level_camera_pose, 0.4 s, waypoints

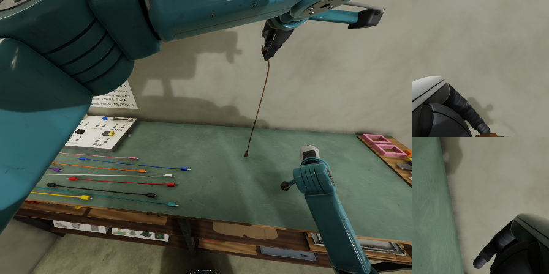R 405 411 317, 72 67 15, 9 -31 95, 14, tips 15 27 125, 15 67 125, 6 44 74. L 156 68 409, 5 84 54, -8 54 -84, 1, tips 18 -35 124, 16 -58 125, 6 -45 64. Base. Camera 527, 0 66 75, 100 0 0
R601603329572567515509469595014t500500500i500500500m500500500 L539517352505584554492554416001t500500500i500500500m500500500 B500500500

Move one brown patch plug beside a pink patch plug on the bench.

L522526354506585552492552415000t499493498i501507498
